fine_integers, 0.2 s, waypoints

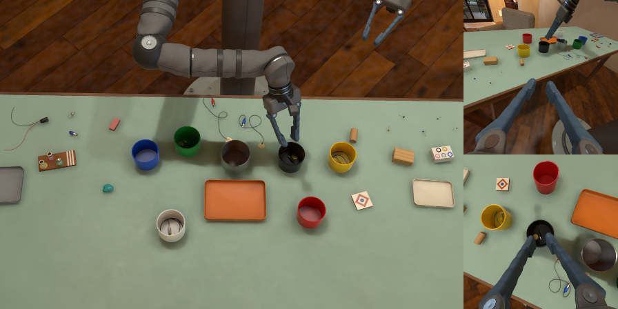R 611 -172 910, 44 2 -90, 4 -100 0, 23. L 425 228 943, 45 -79 -42, -88 -47 -5, 23. Camera 1294 -753 2422, -41 24 -88, 45 89 3
61120,-17235,90972,-30462,-607,-7138,2284,42460,22822,94324,19397,-12003,12869,2313

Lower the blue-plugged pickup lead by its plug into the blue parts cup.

55586,-17908,92039,-30602,1646,-8119,2284,42448,22817,94325,19402,-12008,12865,2313
